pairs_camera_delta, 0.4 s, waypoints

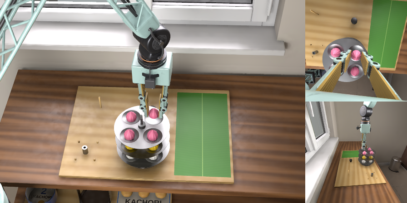R 4 28 1719, 2 67 75, 99 9 -11, 37. Base. Camera 1509, -2 -67 -75

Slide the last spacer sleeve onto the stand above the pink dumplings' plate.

position x=+0 y=+11 z=+12 rotation rx=+0.1 ry=+0.0 rz=-0.1 | base forward=+0 left=+0 turn_left=+0.0
